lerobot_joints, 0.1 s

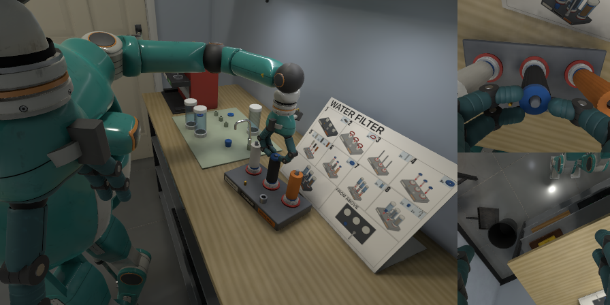R joints 101 109 -51 132 129 -104 -35, 260 -319 350, 0 0 -100, 0 100 0, 126, tips 0 -75 146, 12 74 147, -12 74 147. L joints 87 49 -63 86 -94 94 3, 531 153 139, 0 -1 -100, 62 -79 1, 22, tips 0 22 130, 12 -18 131, -12 -16 131. Torso joints 467. Base. Camera 398 -478 571, -1 83 -56, 100 4 5
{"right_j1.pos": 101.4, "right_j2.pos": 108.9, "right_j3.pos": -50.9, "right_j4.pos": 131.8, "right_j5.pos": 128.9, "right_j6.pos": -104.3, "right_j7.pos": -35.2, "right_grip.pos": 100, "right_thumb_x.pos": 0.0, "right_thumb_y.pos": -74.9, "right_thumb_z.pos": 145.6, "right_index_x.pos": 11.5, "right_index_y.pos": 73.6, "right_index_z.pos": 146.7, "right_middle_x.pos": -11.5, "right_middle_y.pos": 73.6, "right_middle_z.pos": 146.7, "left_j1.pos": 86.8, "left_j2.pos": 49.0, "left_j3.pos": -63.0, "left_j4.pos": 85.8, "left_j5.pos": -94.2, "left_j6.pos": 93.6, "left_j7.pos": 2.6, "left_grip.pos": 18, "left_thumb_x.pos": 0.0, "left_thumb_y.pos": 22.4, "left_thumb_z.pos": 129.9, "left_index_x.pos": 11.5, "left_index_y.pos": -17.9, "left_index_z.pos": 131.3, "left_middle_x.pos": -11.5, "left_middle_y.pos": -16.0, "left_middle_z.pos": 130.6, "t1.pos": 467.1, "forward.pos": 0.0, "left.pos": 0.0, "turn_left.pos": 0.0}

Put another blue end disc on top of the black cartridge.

{"right_j1.pos": 101.4, "right_j2.pos": 108.8, "right_j3.pos": -50.9, "right_j4.pos": 131.8, "right_j5.pos": 128.9, "right_j6.pos": -104.3, "right_j7.pos": -35.2, "right_grip.pos": 100, "right_thumb_x.pos": 0.0, "right_thumb_y.pos": -74.9, "right_thumb_z.pos": 145.6, "right_index_x.pos": 11.5, "right_index_y.pos": 73.6, "right_index_z.pos": 146.8, "right_middle_x.pos": -11.5, "right_middle_y.pos": 73.6, "right_middle_z.pos": 146.8, "left_j1.pos": 86.5, "left_j2.pos": 48.8, "left_j3.pos": -63.2, "left_j4.pos": 85.7, "left_j5.pos": -94.5, "left_j6.pos": 93.2, "left_j7.pos": 2.5, "left_grip.pos": 6, "left_thumb_x.pos": 0.0, "left_thumb_y.pos": 16.4, "left_thumb_z.pos": 127.2, "left_index_x.pos": 11.5, "left_index_y.pos": -12.1, "left_index_z.pos": 129.0, "left_middle_x.pos": -11.5, "left_middle_y.pos": -12.7, "left_middle_z.pos": 129.0, "t1.pos": 467.1, "forward.pos": 0.0, "left.pos": 0.0, "turn_left.pos": 0.0}
